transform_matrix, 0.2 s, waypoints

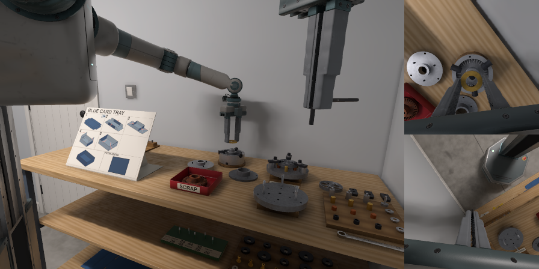R 427 -359 370, 0 0 -100, -6 100 0, 4. L 702 380 123, -1 0 -100, 98 22 -1, 51. Base. Camera 167 -599 390, 35 91 -21, 93 -36 1
right matrix: -0.998 -0.065 -0.004 0.427 -0.065 0.998 -0.002 -0.359 0.004 -0.001 -1.000 0.370; gripper: 0.004
left matrix: -0.216 0.976 -0.010 0.702 0.976 0.216 0.002 0.380 0.004 -0.010 -1.000 0.123; gripper: 0.051
base: 0.000 0.000 0.000

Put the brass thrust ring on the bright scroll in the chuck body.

right matrix: -0.998 -0.064 -0.003 0.426 -0.064 0.998 -0.003 -0.359 0.003 -0.003 -1.000 0.371; gripper: 0.000
left matrix: -0.198 0.980 -0.004 0.705 0.980 0.198 0.003 0.378 0.003 -0.003 -1.000 0.100; gripper: 0.041
base: 0.000 0.000 -0.001
